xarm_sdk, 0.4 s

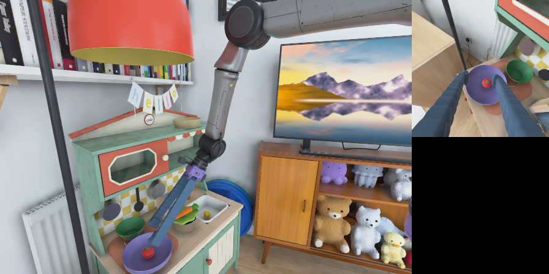R 583 -667 662, 60 -5 -80, -17 -98 -7, 88. Camera 698 12 1209, -44 -87 -24, -89 45 -1
arm.set_servo_cartesian([583.5, -667.2, 662.5, -175.1, -36.9, -12.9])
arm.set_gripper_position(394)

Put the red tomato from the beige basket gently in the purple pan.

arm.set_servo_cartesian([569.5, -650.1, 694.0, -174.1, -36.6, -12.3])
arm.set_gripper_position(412)
